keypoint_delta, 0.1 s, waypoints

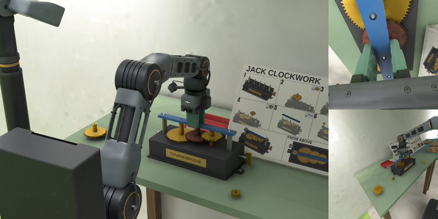R 80 754 1596, 0 100 0, 55 0 83, 24. Base. Camera 893, -1 41 91, 100 3 0

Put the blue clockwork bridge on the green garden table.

R495470493514501521488501482 B500500500
